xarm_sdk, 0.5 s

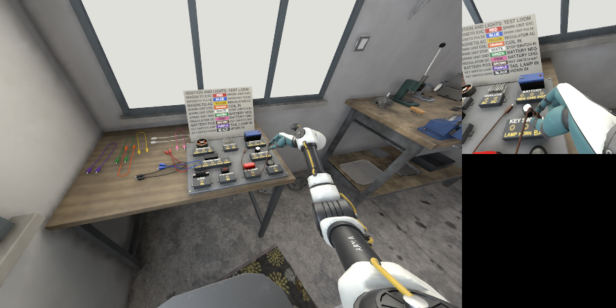R 650 -376 88, 23 66 -72, 94 -33 0, 0, tips 15 36 124, 16 57 125, 7 45 63, -10 43 56, -22 42 51. Base. Camera 98 -11 594, 72 -20 -67, -25 -97 2
arm.set_servo_cartesian([650.0, -375.9, 87.7, -179.6, -43.9, 70.4])
arm.set_gripper_position(0)
arm.move_thumb(15.4, 36.4, 123.9)
arm.move_index(15.9, 57.1, 124.9)
arm.move_middle(6.7, 44.8, 62.7)
arm.move_ring(-10.0, 42.8, 55.9)
arm.move_little(-21.8, 41.5, 51.0)
base.move(0.0, 0.0, 0.0)

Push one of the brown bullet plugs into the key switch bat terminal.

arm.set_servo_cartesian([650.0, -376.1, 76.2, -179.8, -43.9, 70.4])
arm.set_gripper_position(1)
arm.move_thumb(19.5, 60.8, 113.6)
arm.move_index(20.7, 33.4, 114.1)
arm.move_middle(6.7, 44.9, 62.7)
arm.move_ring(-10.3, 42.3, 56.1)
arm.move_little(-21.1, 40.7, 51.7)
base.move(0.1, 0.0, 0.0)
